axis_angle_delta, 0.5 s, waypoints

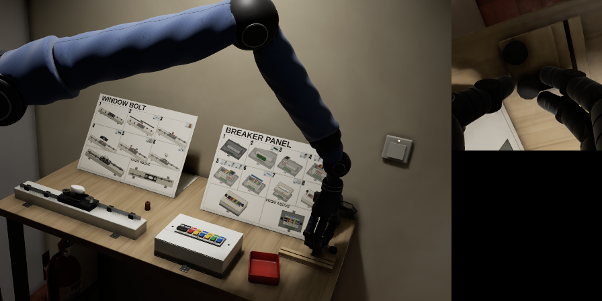R 162 -1087 42, 0 -1 -100, -62 78 -1, 26, tips 0 -25 177, 15 23 178, -15 23 178. Base. Camera -966 -582 829, 90 -15 -40, -12 -99 9

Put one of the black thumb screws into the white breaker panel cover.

position: 0.0 -0.1 0.0; rotation: -0.05 -0.98 0.20 0.1; gripper: 1.7; thumb: 0.0 0.5 0.0; index: 0.0 -0.4 0.0; middle: 0.0 -0.4 0.0
base: 0.0 0.0 0.0
